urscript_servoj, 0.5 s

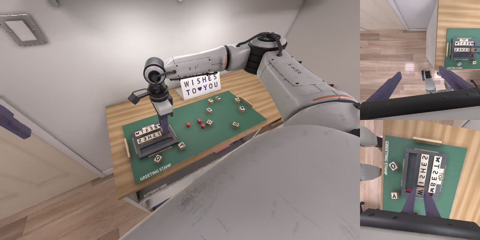R joints 96 42 -101 103 -87 82 -21, 456 -184 71, 0 0 -100, 99 -15 0, 25. L joints 124 41 -98 94 -63 102 -125, 440 199 297, 0 0 -100, 0 -100 0, 128. Torso joints 324. Base. Camera 135 -46 492, 55 -39 -74, -58 -82 0
servoj([1.6747, 0.7301, -1.7636, 1.7977, -1.5209, 1.4336, -0.3626]) # right
rq_move(205) # right
servoj([2.1566, 0.7084, -1.7046, 1.6478, -1.1065, 1.7845, -2.1817]) # left
rq_move(0) # left
set_torso([0.324])
set_base([0.000, 0.000, 0.0000])

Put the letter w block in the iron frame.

servoj([1.6286, 0.7171, -1.7826, 1.7855, -1.5631, 1.3920, -0.3550]) # right
rq_move(213) # right
set_base([0.000, 0.000, -0.0001])
